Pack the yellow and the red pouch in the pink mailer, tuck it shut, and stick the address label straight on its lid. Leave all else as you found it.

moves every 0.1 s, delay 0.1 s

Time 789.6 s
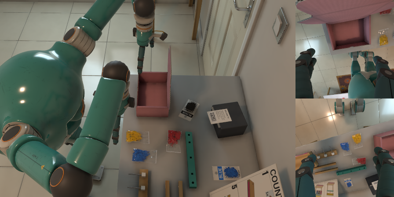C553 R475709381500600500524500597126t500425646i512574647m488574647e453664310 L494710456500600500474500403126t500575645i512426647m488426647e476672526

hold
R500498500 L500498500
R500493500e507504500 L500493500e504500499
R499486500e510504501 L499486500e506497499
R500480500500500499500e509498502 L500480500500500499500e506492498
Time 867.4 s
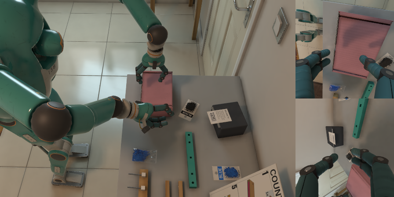C553 R517737403581556519445583487030t500476645i512523647m488523646e439652344 L500736449489599495599511510063t500541646i512461647m488461647e462665511

R552511514500508496500e526520539 L516494507492471509500t500490500i500512500m500512500
R547514512501507496500e522524537 L517494507492470509500t500489500i500512500m500512500
R538514508501506497500e515523530 L517494506492469508500t500488500i500512500m500512500
R526513505500505498500 L516495506492470508500t500487500i500512500m500512500
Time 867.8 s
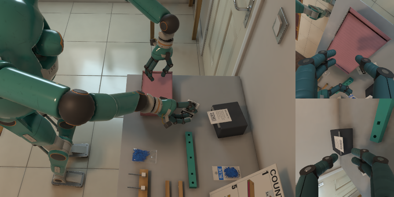C553 R539742409585551510449586494030t500476645i512523647m488523646e450660360 L507733452482596477583527549040t500531646i512474647m488474647e462667514

R514507503 L516494506492470508500t500487500i500505500m500505500
R505505501 L515496507492470509500t500494500i500505500m500506500
L514498505492470509500t500497500i500501500m500501500e499504518
L511502505492470509500t500496498i500505499m500505499e498504521
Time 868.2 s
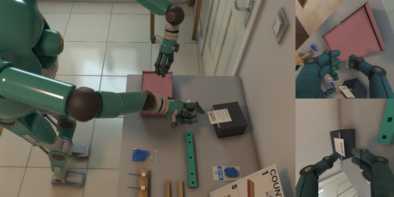C553 R544744410586550507450586496030t500476645i512523647m488523646e453666366 L514730454485589458549544575019t500519646i512483647m488483647e461670520

L507506503493472508500t500497500i500502500m500502500
R500498500500500499500 L504507502493475506500t500496499i500503499m500503499
L501510501495482505500t500493498i500505499m500505499
L500508501497488504500t500501500i500500501m500499500
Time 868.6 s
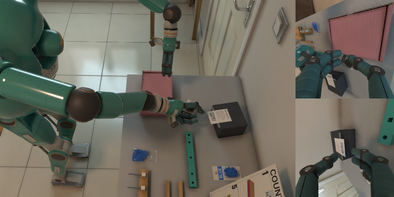C553 R544744410586550507450587495030t500476645i512523647m488523646e453666366 L517733455495583444512556582012t500515645i512486646m488486646e460672529

Lt500502501i500499501m500499501
hold
L500501500500500500500
hold
hold
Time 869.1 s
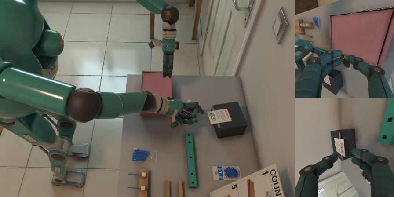C553 R544744410586550507451587496030t500476645i512523647m488523646e453666366 L517734455497582443504557582013t500516646i512486647m488485647e459674532

hold
R504503500
R508506501
R513509502 L500500500
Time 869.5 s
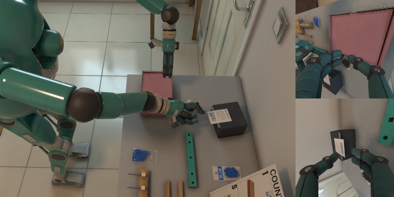C553 R545745410586550507451587496030t500476645i512523647m488523646e453667367 L517734455497582443504557582013t500516646i512486647m488485647e459674532

R518511503
R520510503
R520508503t500503500i500496500m500496500
R518505502t500504500i500495500m500495500
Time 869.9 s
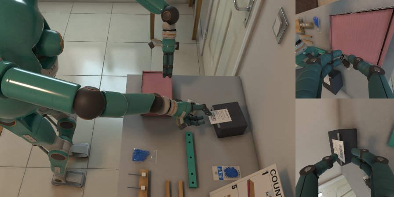C553 R553749411586550507450587496030t500476645i512523647m488523646e454672372 L517734455497582443504557582013t500516646i512486647m488485647e459674532

R514503501t500504500i500495500
R509501500t500504500i500495500m500495500
R505500500t500504500i500495500m500495500
Rt500504500i500495500m500495500
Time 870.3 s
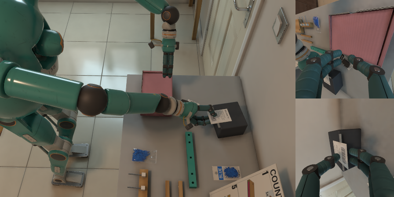C553 R559750412586550507450587496019t500481645i512517647m488517647e455676378 L517734455497582443504557582013t500516646i512486647m488485647e459674532

Rt500504500i500495500m500495500
Rt500504500i500495500m500495500
Rt500504500i500495500m500495500
Rt500504500i500495500m500495500
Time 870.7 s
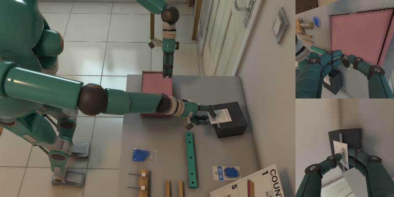C553 R559750412586550507450587496008t500486645i512511647m488512647e455676378 L517734455497582443504557582013t500516646i512486647m488485647e459674532

Rt500504500i500494500m500495500
Rt500504500m500495500
Rt500504501m500496500
Rt500501500i500498499m500499500
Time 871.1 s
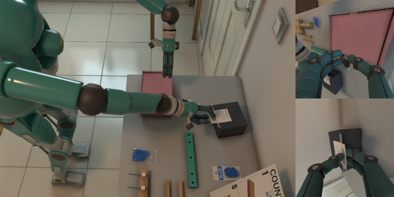C553 R559750412586550507450587496000t500490645i512506647m488506647e455676378 L517734455497582443504557582013t500516646i512486647m488485647e459674532

Rt500503498i500496498m500497498
R500500500t500506496i500493497m500495497
R498498499t500508496i500493497m500494497
R495494499500500501500
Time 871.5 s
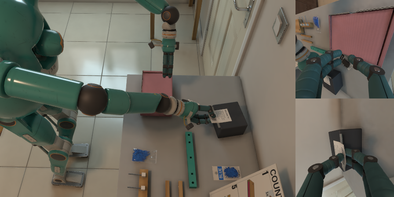C553 R559750412586550507451587496000t500491645i512505647m488505646e455676378 L517734455497582443504557582013t500516646i512486647m488485647e459674532

R491491499
R489486498
R487483497
R483480498
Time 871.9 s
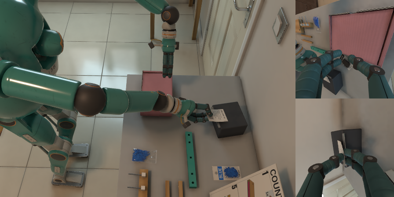C553 R555745411586550507450586496000t500491645i512504646m488505646e455671375 L517734455497582443505557582013t500516646i512486647m488485647e459674532

R479479501500501500500
R473480507500502500500
R467483515500503500500e497477495
R461488525500504500500e500481504
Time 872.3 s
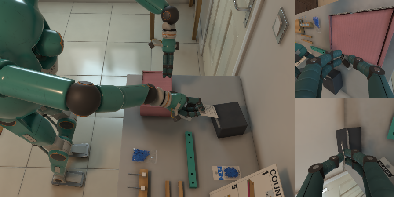C553 R544737413586550506450586497000t500491645i512504646m488505646e453661368 L517734455497582443504557582013t500516646i512486647m488485647e459674532

R456492533500505500500e503488512
R454496538500506500500e505494519 L500500500
R454496539500506500500e506497526
R454498539500506500500e507501531
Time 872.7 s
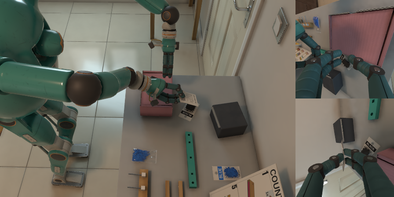C553 R525733427587550499450587500000t500491645i512504646m488505646e454655372 L517734455497582443505557582013t500516646i512486647m488485647e459674532

R454501539500507500500
R457505538500507500500
R462509535500506500500
R471511528500504500500
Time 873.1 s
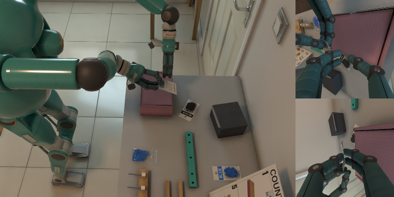C553 R506734443586550491450586505000t500491645i512504646m488505646e457658387 L517734455497582443504557582013t500516646i512486647m488485647e459674532

R480510520500503500500
R489507511
hold
R500501501
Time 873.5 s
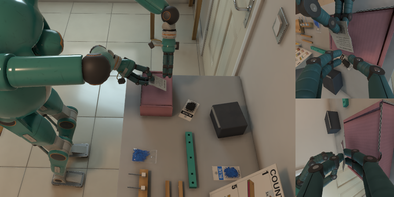C553 R498738450586550488450586507000t500491645i512504646m488505646e458664397 L517734455497582443504557582013t500516646i512486647m488485647e459674532

hold
hold
R500501500500500501500 L499502498
R499503500501500502500 L498504495
